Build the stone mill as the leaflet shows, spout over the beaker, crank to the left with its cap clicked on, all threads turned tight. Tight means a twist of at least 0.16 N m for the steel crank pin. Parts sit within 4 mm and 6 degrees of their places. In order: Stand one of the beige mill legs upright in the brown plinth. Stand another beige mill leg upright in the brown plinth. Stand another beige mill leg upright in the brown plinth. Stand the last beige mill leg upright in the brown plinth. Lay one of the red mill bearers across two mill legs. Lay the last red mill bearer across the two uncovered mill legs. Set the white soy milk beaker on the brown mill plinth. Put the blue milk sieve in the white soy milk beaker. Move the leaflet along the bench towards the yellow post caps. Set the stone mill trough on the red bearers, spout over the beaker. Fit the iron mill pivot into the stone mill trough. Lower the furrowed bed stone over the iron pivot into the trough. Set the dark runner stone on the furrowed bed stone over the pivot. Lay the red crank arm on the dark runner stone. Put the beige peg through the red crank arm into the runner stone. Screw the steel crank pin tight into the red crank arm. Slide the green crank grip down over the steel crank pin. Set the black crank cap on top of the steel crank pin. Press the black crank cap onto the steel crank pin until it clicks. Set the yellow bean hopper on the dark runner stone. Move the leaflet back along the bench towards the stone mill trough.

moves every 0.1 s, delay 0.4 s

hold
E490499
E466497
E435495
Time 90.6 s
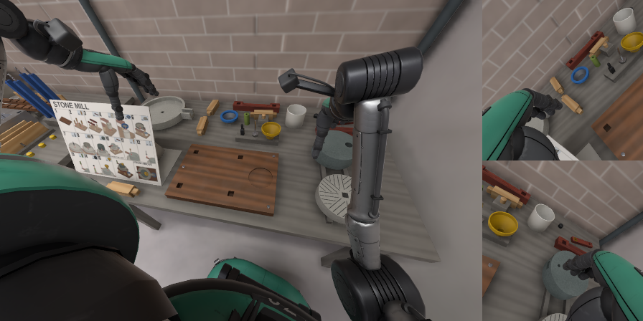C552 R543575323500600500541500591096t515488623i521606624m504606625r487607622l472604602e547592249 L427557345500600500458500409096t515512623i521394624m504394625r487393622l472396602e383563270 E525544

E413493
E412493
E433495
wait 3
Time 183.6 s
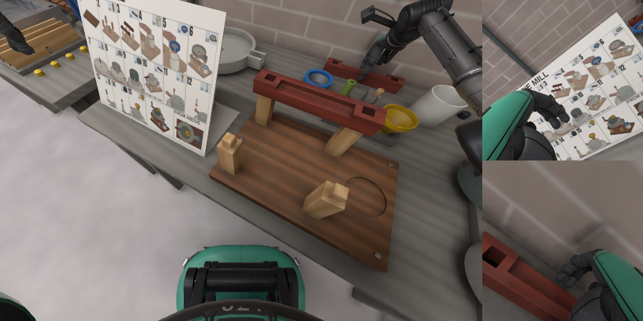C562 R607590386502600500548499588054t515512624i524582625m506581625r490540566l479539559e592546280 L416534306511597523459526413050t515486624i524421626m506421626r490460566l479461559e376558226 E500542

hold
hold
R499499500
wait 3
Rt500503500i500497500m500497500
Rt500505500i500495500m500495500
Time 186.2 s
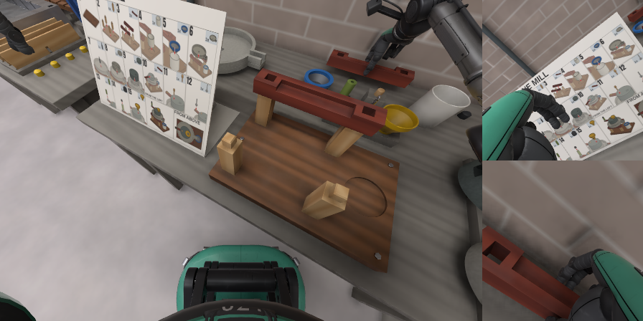C562 R607583383502600500548499587037t515520624i524573625m506573625r490540560l479540554e596545277 L416534306511597523459526413050t515486624i524421626m506421626r490460566l479461559e376558226 E500542

R500488525
R499502534t504543483m500479492r499501499l500501499
R499506529
R499503516
hold
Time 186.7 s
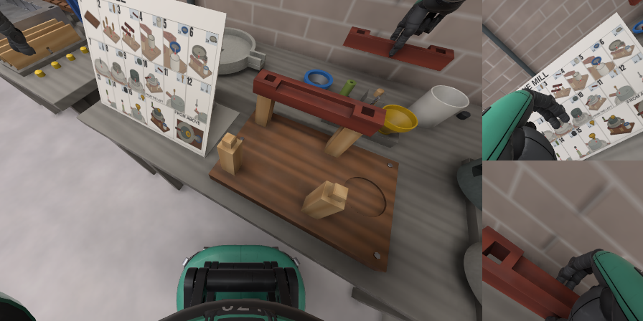C562 R607564374502600500549499587037t515520624i524573625m506573625r490541557l479541552e603540273 L416534306511597523459526413050t515486624i524421626m506421626r490460566l479461559e376558226 E500542

hold
hold
hold
B500501498
B497505490
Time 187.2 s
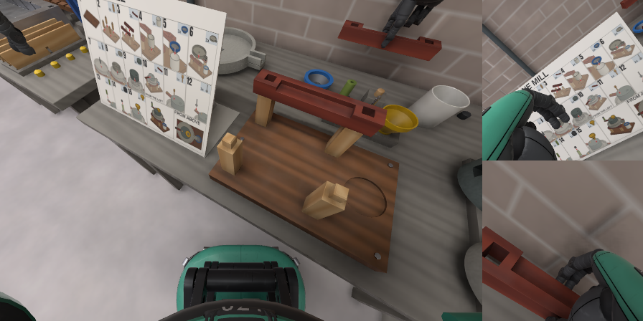C562 R607564386502600499548500587037t515520624i525572625m507573625r490542556l478542551e592535282 L416534306511597523459526413050t515486624i524421626m506421626r490460566l479461559e376558226 E500542

B494511478
B490517465
B487522453
B484527443
B482531434
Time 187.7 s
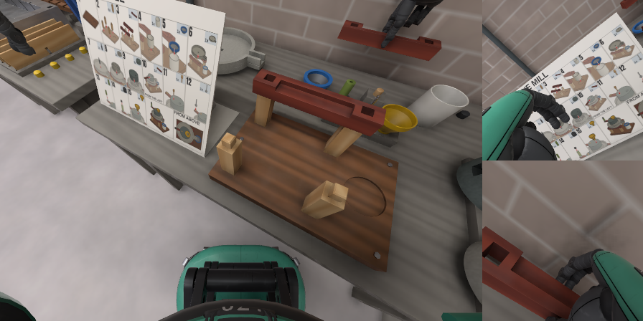C562 R607565387502600499548500588037t515520624i525572625m507573625r490542556l478542551e591535282 L416534306511597523459525413050t515486624i524421626m506421626r490460566l479461559e375558226 E500542

B480535428
B479538422
B479540418
Rt506543483r500501500 B478540416
B478540416
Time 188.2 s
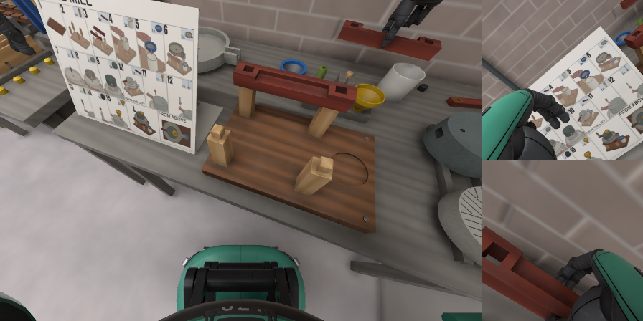C562 R607565387502600499548500587037t515520624i525572625m507573625r490542556l478542551e591535282 L416534306511597523459525413050t515486624i524421626m506421626r490460566l479461559e375558226 E500542

B478539418
B480538422
B481535428
B483531435
B485526444
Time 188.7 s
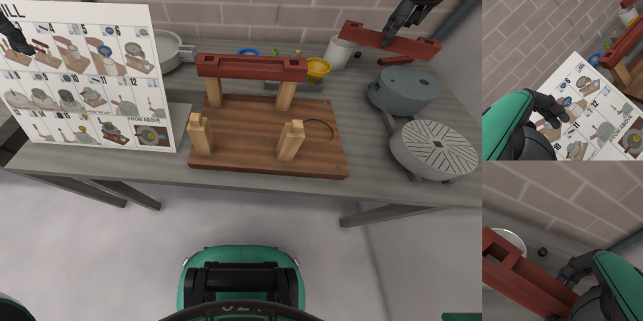C562 R607565387502600499548500587037t516520624i525573625m507573625r490543556l478542551e592535282 L416534306511597523459525413050t515486624i524421626m506421626r490460566l479461559e376558226 E500542

B487521455
B490516467
B494510479
B498504490
hold
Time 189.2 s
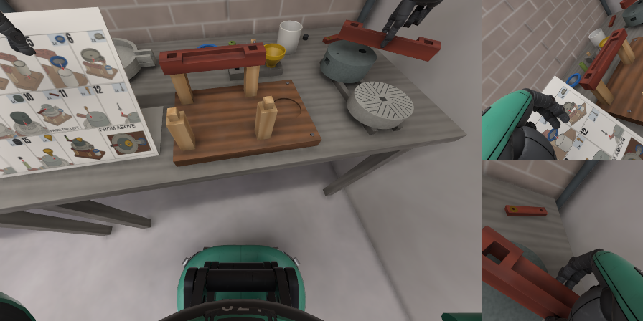C562 R607564387502600500548499588037t516520624i525573625m507573625r490543556l478542551e592535280 L416534306511597523459526413050t515486624i524421626m506421626r490460566l479461559e375558228 E500542

hold
hold
hold
hold
hold
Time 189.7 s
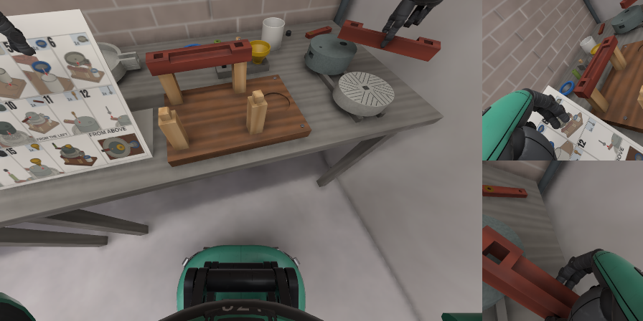C562 R607565387502600499548499588037t516520624i525573625m507573625r490543556l478542551e592535282 L416534306511597523459526413050t515486624i524421626m506421626r490460566l479461559e376558226 E500542

hold
R488487489500497500500
R475476478500493501500
R463472471500491501500
R456477471500491501500
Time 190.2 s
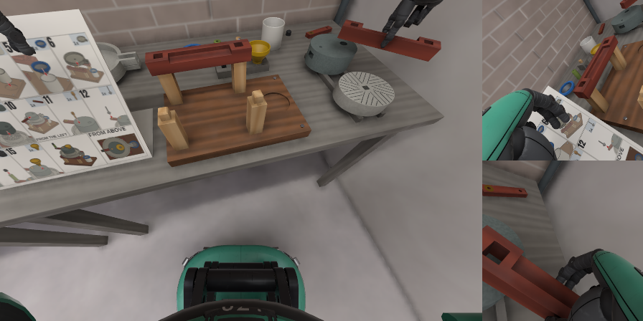C562 R607565387502600499548500587037t516520624i525573625m507573625r490543556l478542551e592535282 L416534306511597523459526413050t515486624i524421626m506421626r490460566l479461559e376558226 E500542

R450481472500491500500
R449485472499491500500
R449487471499491500500e505502495
R449488470499491501500e503501497
R448490470499491501500e500501500
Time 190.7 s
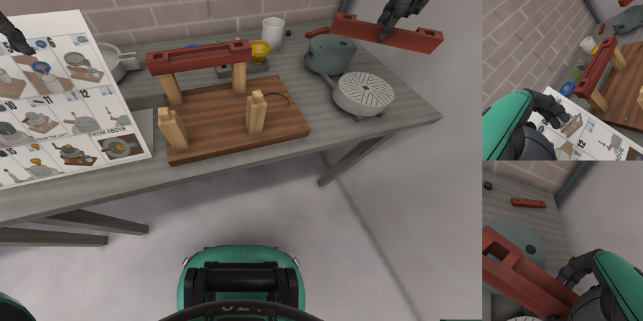C562 R592555376501600500538499593037t516520624i525573625m507573625r490543556l478542551e599539276 L416534306511597523459526413050t515486624i524421626m506421626r490460566l479461559e376558226 E500542

R448492470499491500500
R448493471499491500500
R448493471499491501500
R447495470499491501500
R447496470499491500500
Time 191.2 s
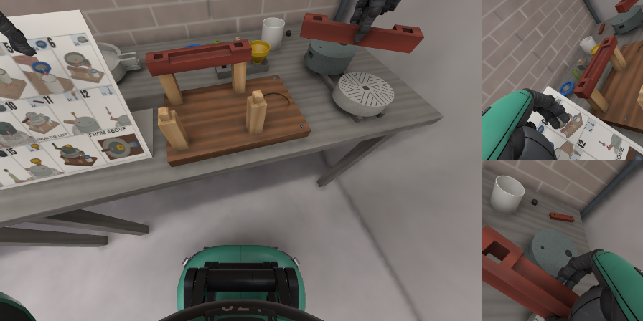C562 R566550362502600500523499597037t516520624i525573625m507573625r490543556l478542551e602541274 L416535306511597523459525413050t515486624i524421626m506421626r490460566l479461559e376558226 E500542

R448497471499491500500
R448497471500491500500e483499512
R448498471500491500500e482499512
R448499470500491500500e482494512
R449500471499491501500e481491513
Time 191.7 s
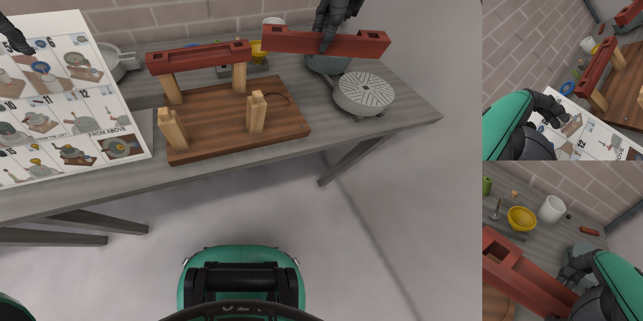C562 R540548347502600500508500600037t516520624i525573625m507573625r490543556l478542551e597543277 L416534306511597523459525413050t515486624i524421626m506421626r490460566l479461559e376558226 E500542

R449501471499491501500e481486512
R449503471499491500500e479486513
R449503471500491500500e475488512
R451505472500491500500e474487512
R454506474500492501500e475488510
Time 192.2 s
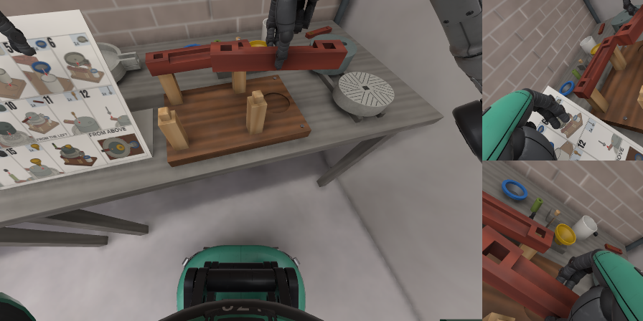C562 R514548333501600500492500600037t516520624i525573625m507573625r490543556l478542551e588541284 L416534306511597523459525413050t515486624i524421626m506421626r490460566l479461559e376558226 E500542

R462507478500493501500t504543482i497478494
R470506483500495501500
R484503490500497500500
R494501496
hold
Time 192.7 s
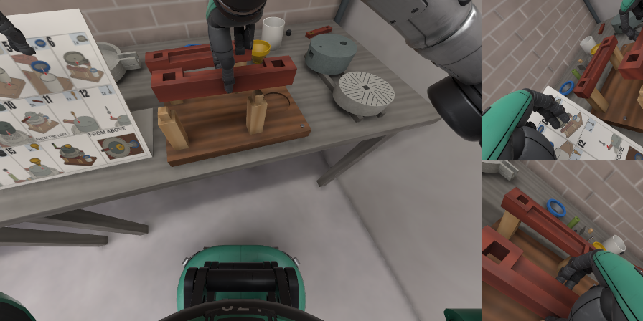C562 R490551319502600500477500597037t516520624i525573625m507573625r490543556l478542551e576534290 L416534306511597523459525413050t515486624i524421626m506421626r490460566l479461559e376558226 E500542

hold
hold
hold
hold
R501499499
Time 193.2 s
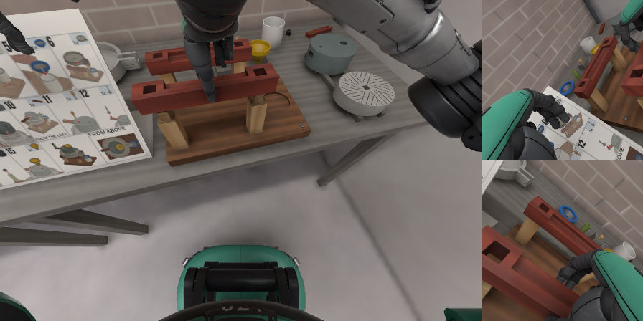C562 R484553315502600500474500596037t516520624i524573625m507573625r490543556l478542551e570534291 L416534306511597523459526413050t515486624i524421626m506421626r490460566l479461559e376558226 E500542

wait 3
R500500500
R500502500
R501504500
R501505500
R500505500
R500505500
R500505500
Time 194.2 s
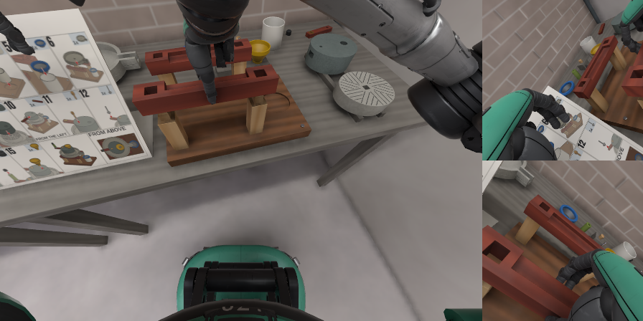C562 R484553315501600500474500596037t516520624i524573625m507573625r490543556l478542551e570535291 L416534306511597523459526413050t515486624i524421626m506421626r490460566l479461559e376558226 E500542

R500505500
R500505499
R500505499
R500505500
R500505500500500499500
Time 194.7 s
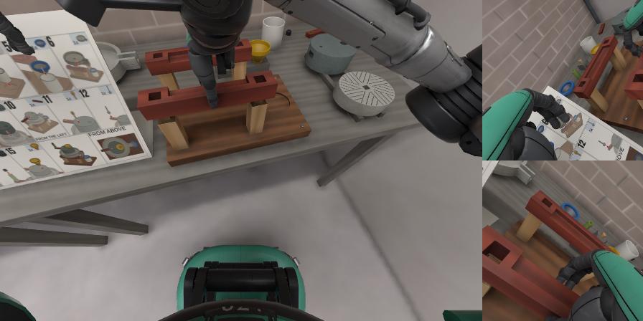C562 R484557316501600500474500596037t516520624i524573625m507573625r490543556l478542551e571536291 L416534306511597523459526413050t515486624i524421626m506421626r490460566l479461559e376558226 E500542

R500505500
R500504499
R500503499
hold
hold
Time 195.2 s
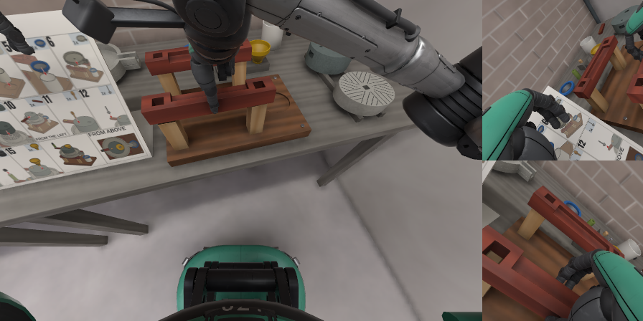C562 R484560316502600500474500596037t516520624i524573625m507573625r490543556l478542551e571538290 L416534306511597523459526413050t515486624i524421626m506421626r490460566l479461559e376558226 E500542

hold
Rt501527492i498486497m499487496 L491492498
R500500500t500505500i500498500m500498500 L481484496
Rt500499500i500501500m500501500 L476479494
Rt500499500i500502500m500501500 L477480494
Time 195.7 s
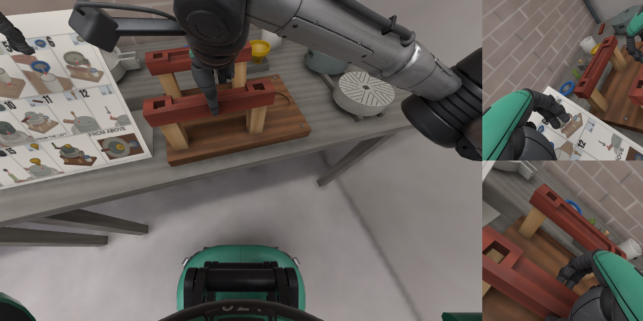C562 R484561316502600501474500596037t516520624i524573625m507573625r490543556l478542551e571539290 L416534306511597523459526413050t515486624i524421626m506421626r490460566l479461559e376558226 E500542

R500500500t500499500i500502500m500502500 L480482495
R500497500t500499500i500502500m500502500 L484486497
R500488500t500493500i500507500m500507500r500499502l500499502 L491492498
R500477499t500489499i500512500m500512500r500497504l500499503
R500465499t500486500i499516500m499516500r500497505l501498506e495480503 L500499499
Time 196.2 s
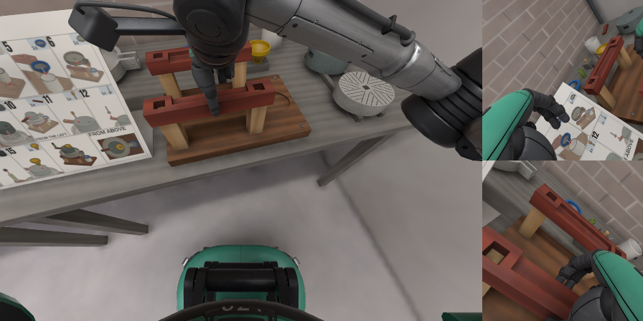C562 R484561316502600500474500596042t516518625i524575626m507575625r490543556l478542551e571538291 L407527304511597523459526413050t515486624i524421626m506421626r490460566l479461559e375555227 E500542

R500458499t499485500i499517500m499517500r500499506l500499504e496470502
R500459500t499484500i499516500m499518500r500500504l500500503e498464501
R500466499t500485498i500511499m500514499r500501503l500500502e500467499
R500481500i500508498r500500502e501480499 L500500500
R500491500i500504499m500504500r500500502
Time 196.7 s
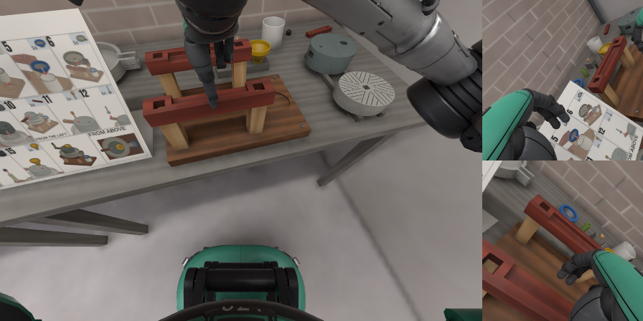C562 R484551316502600500474500596069t516505624i524590626m507589626r490540561l478540555e570534291 L404524303511597523459526413050t515486624i524421626m506421626r490460566l479461559e374552227 E500542

Rl501500501
Rr500500501
hold
Rl500499501
R500500500 B501499501
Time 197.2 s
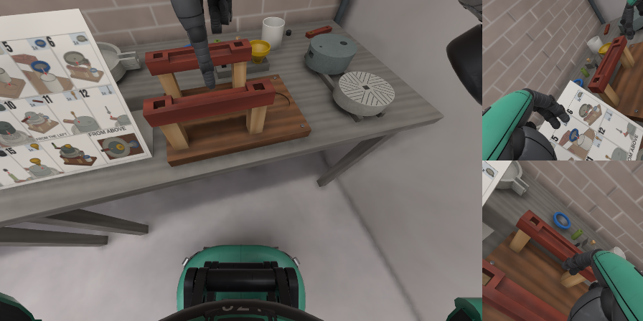C562 R484540316503600500474500597096t515488623i524606624m506606625r490540565l478540558e569522291 L404524303511597523459526413050t515486624i524421626m506421626r490460566l479461559e374552227 E500542

B505496504
B511491508
B518486513
B524481518
B530477522
B534474526
B538472528
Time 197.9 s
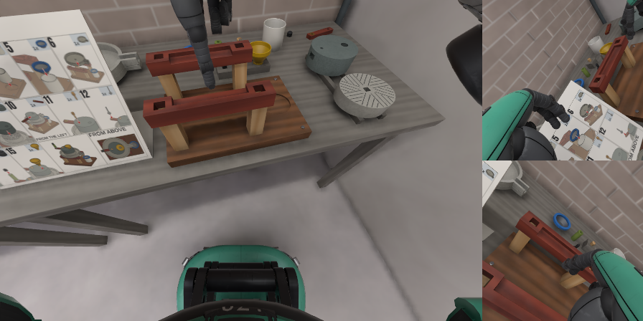C562 R484539316503600501474500597096t515488623i524606624m506607626r490540566l478539559e570522293 L404524303511597523459526413050t515486624i524421626m506421626r490460566l479461559e375553228 E500542

B540470530
B542469531
B542469531
B541470530
B538471529
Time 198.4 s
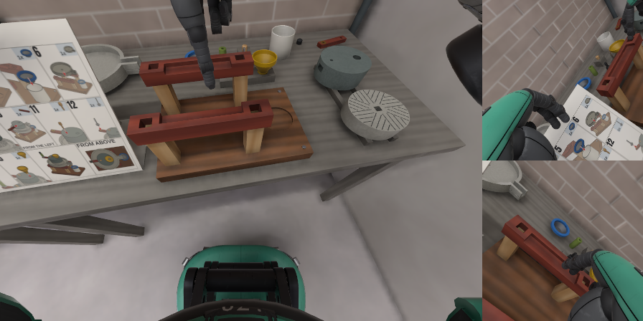C562 R484540316503600500474500597096t515488623i524606624m506607626r490540566l478539559e569522291 L404524303511597523459526413050t515486624i524421626m506421626r490460566l479461559e374553228 E500542

B535473527
B531476524
B526480519
B520484515
B514489510
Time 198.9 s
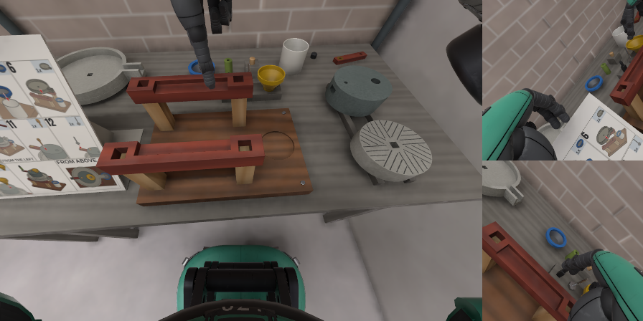C562 R484540316502600500474500597096t515488623i524606624m506607626r490540566l478539559e569522291 L404524303511597523459525413050t515486624i524421626m506421626r490460566l479461559e374552227 E500542

B508494506
hold
hold
hold
hold
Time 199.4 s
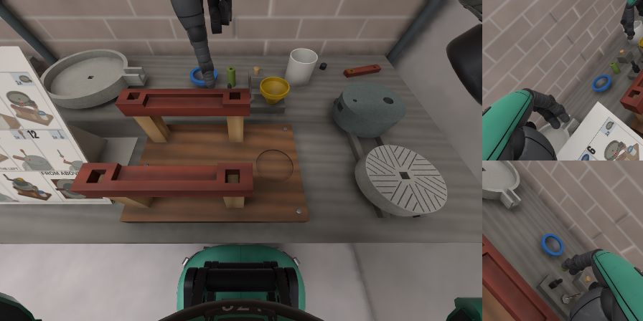C562 R484540316502600500474501597096t515488623i524606624m506607626r490540566l478539559e569522292 L404524303511597523459525413050t515486624i524421626m506421626r490460566l479461559e374552227 E500542

hold
hold
hold
hold
hold
